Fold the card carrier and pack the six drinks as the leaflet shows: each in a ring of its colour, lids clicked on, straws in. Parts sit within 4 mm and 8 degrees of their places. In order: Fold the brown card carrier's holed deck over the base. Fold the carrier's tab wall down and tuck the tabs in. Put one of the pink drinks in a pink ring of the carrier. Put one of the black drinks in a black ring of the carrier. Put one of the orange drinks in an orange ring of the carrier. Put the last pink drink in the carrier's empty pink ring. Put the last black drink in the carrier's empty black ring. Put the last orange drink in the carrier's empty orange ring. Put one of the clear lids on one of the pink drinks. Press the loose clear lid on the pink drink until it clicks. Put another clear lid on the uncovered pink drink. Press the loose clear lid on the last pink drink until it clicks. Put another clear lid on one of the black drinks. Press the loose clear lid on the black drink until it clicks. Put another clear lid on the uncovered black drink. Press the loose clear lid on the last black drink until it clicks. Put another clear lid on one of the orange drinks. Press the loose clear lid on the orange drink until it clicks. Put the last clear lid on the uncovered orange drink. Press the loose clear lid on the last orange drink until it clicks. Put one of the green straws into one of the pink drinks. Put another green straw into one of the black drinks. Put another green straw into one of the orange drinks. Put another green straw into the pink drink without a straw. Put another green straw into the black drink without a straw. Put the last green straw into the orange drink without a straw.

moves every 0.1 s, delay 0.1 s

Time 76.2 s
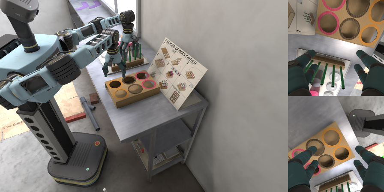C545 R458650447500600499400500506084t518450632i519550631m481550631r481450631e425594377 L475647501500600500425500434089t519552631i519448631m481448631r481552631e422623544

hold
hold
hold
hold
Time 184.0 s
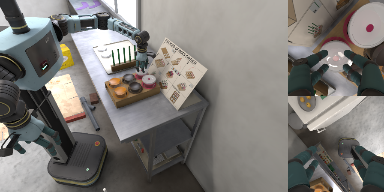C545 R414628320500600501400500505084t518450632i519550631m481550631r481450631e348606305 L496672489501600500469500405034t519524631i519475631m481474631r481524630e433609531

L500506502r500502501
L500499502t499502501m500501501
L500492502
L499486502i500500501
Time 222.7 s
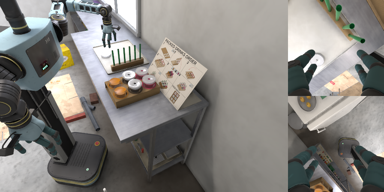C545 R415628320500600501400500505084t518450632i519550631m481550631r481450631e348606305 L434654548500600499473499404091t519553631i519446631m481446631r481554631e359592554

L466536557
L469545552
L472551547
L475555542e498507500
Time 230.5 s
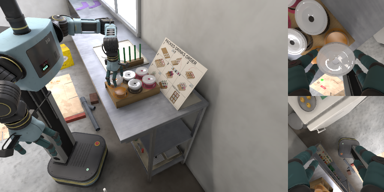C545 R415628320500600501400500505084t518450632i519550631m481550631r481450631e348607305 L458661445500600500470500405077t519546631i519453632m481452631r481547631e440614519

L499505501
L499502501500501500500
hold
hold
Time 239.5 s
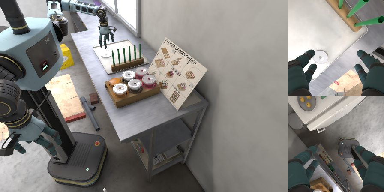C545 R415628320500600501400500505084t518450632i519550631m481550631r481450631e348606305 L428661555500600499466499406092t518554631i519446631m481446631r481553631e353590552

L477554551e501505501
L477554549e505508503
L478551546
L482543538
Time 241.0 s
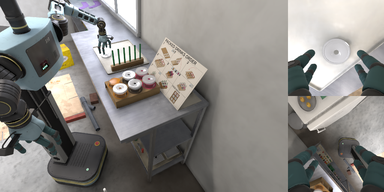C545 R415628320500600500400500505084t518450632i519550631m481550631r481450631e348606305 L418687578500600500466500406092t518554631i519446631m481446631r481553631e356594553

hold
hold
hold
L499506500
L499513500
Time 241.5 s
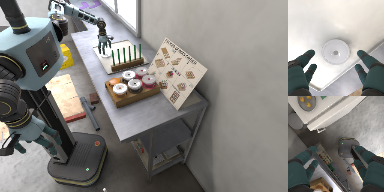C545 R415628320500600500400500505084t518450632i519550631m481550631r481450631e348606305 L418687578500600500466500406092t518554631i519446631m481446631r481553631e356594553

L499521500
L499526500
L500525499
L499521499e508509503
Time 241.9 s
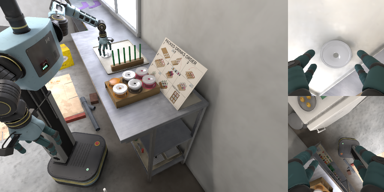C545 R415628320500600500400500505084t518450632i519550631m481550631r481450631e348606305 L418693578500600500466500406092t518554631i519446631m481446631r481553631e360596555

L499513499e506505502
L499507500e503503501
Le500501500
hold
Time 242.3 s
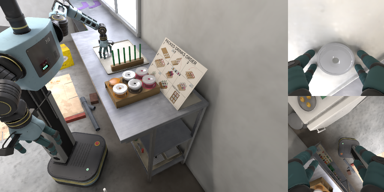C545 R415628320500600500400500505084t518450632i519550631m481550631r481450631e348606305 L418698578500600500466500406092t518554631i519446631m481446631r481553631e361597555

hold
hold
Lt500495500i500506500m500505500r500495500
Lt500489500i500512500m500511500r500489500
Lt500489500i500512500m500511500r500489500
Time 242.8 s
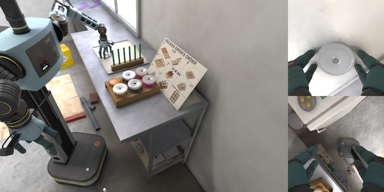C545 R415628320500600500400500505084t518450632i519550631m481550631r481450631e348606305 L418698578500600500466500406087t518552631i519448631m481448631r481552631e361597555

Lt500489500i500512500m500511500r500489500
Lt500499500i500502500m500502500r500498500
Lt500498500i500505500m500504500r500495500
Lm500505500
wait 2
L500490500
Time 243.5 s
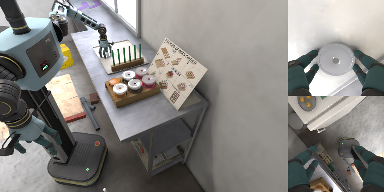C545 R415628320500600500400500505084t518450632i519550631m481550631r481450631e348606305 L418698578500600500466500406077t518546631i519454631m481453631r481547631e361597555

L500478500
L499461500
L499447499e477489491
L500436497
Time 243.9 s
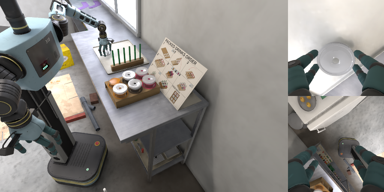C545 R415628320500600500400500505084t518450632i519550631m481550631r481450631e348606305 L418688578500600500466500406077t518546631i519454631m481453631r481547631e357594554

L501430494
L504429487
L509432479e487488492
L514439467e493491495
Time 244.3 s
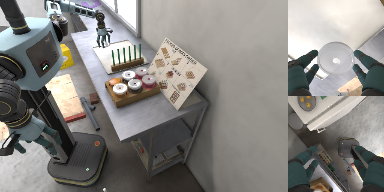C545 R415628320500600500400500505084t518450632i519550631m481550631r481450631e348606305 L420667575501600500466501406077t518546631i519454631m481453631r481547631e350590550

L519449456e501495499
L524462446500499501500e507497503
L527474439
L529485435
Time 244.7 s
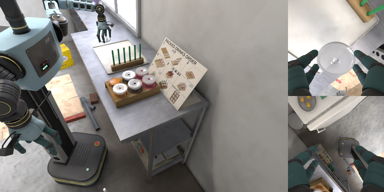C545 R415628320500600500400500505084t518450632i519550631m481550631r481450631e348606305 L426653560500600501466501406077t518546631i519454631m481453631r481547631e351588550

L529492433499499500500
L529497431
L529499431
L528500430
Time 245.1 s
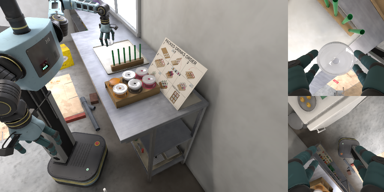C545 R415628320500600500400500505084t518450632i519550631m481550631r481450631e348606305 L436651539500600501467501406077t518546631i519454631m481453631r481547631e362589554

L527500429499499500500
L525500428
L523500428
L521500428499499499500
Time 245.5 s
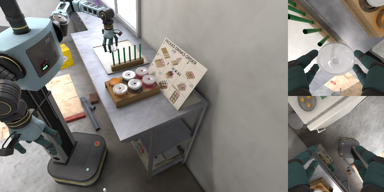C545 R415628320500600500400500505084t518450632i519550631m481550631r481450631e348606305 L444651517499600501468501405077t518546631i519454631m481453631r481547631e380594557

L518500428
L514500427
L508499426e571525478
L501500426
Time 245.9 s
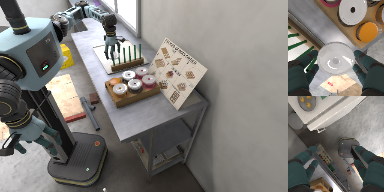C545 R415628320500600500400500505084t518450632i519550631m481550631r481450631e348606305 L450651494500600501469501405077t518546631i519454631m481453631r481547631e403603554

L494502428499499499500
L490512436
L488523446
L490529464
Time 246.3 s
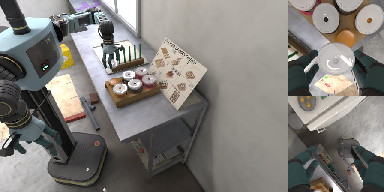C545 R415628320500600500400500505084t518450632i519550631m481550631r481450631e348606305 L448654473500600501470501405077t518546631i519454631m481453631r481547631e421609544

L493529480499500500500
L496521492
hold
hold
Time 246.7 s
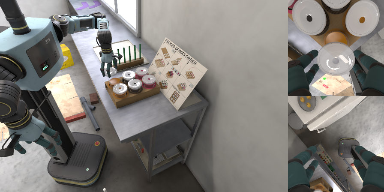C545 R415628320500600501400500505084t518450632i519550631m481550631r481450631e348607305 L446662468500600500470500405077t518546631i519454631m481453631r481547631e424613540

hold
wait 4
L499499502
hold
hold
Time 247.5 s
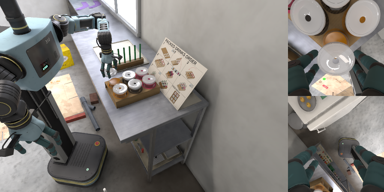C545 R415628320500600501400500505084t518450632i519550631m481550631r481450631e348606305 L446662468500600500470500405077t518546631i519454631m481453631r481547631e423613541

L498500502
hold
L499500501
hold
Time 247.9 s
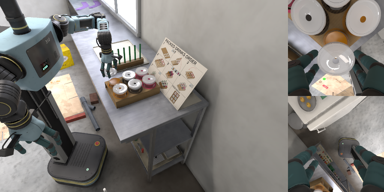C545 R415628320500600501400500505084t518450632i519550631m481550631r481450631e348606305 L446662468500600500470500405077t518546631i519454631m481453631r481547631e423613541

L500501500
L505506499
L511514497
L515524496
L516531496
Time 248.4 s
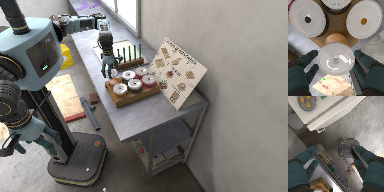C545 R415628320500600501400500505084t518450632i519550631m481550631r481450631e348606305 L449666467500600500470500405077t518546631i519454631m481453631r481547631e424614539

L511531497
L506525499
L501516500
hold
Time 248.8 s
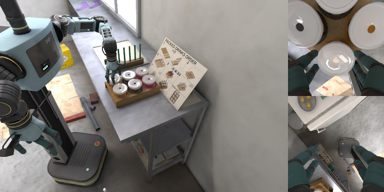C545 R415628320500600501400500505084t518450632i519550631m481550631r481450631e348607305 L452674466500600500470500405077t518546631i519454631m481453631r481547631e425618538

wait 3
L499501501t500499500i500503500m500502500r500498500
Lt500501500i500501500m500501500r500500501
L499501501500501500500t500502500i500498500m500498500r500502500
L499500501t500504500i500496500m500496500r500503500
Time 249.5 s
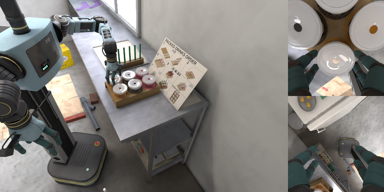C545 R415628320500600501400500505084t518450632i519550631m481550631r481450631e348606305 L452675466500600500470500405078t518547631i519453631m481452631r481548631e425618538

L499493501t500503500
L499486501m500498500r500502500
L499481501r500501500
L499481500
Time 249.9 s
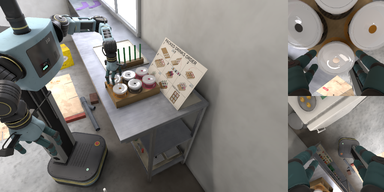C545 R415628320500600501400500505084t518450632i519550631m481550631r481450631e348607305 L452672466500600500469500405085t518550631i519450631m481449631r481551631e425617538

L499485501m500501500
hold
hold
hold
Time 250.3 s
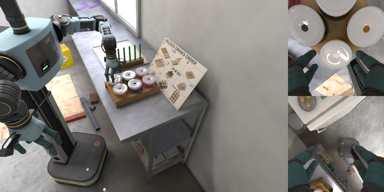C545 R415628320500600501400500505084t518450632i519550631m481550631r481450631e348607305 L452668466500600500469500405085t518551631i519449631m481449631r481551631e425616538

hold
Lt500494500i500507500m500507500r500494500
Lt500488500i500513500m500513500r500488500
Lt500488500i500513500m500513500r500488500
Lt500488500i500513500m500512500r500488500
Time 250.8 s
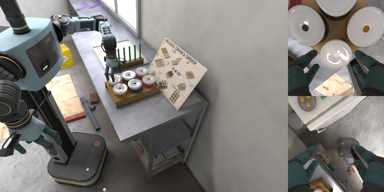C545 R415628320500600501400500505084t518450632i519550631m481550631r481450631e348607305 L452668466500600500469500405070t518543631i519457631m481457631r481544631e425616538

Lt500488500i500512500m500512500r500488500
Lt500488500i500512500m500512500r500488500
Lt500499500i500503500m500503500r500496500
Lt500489497i500518496m500518496r500482496
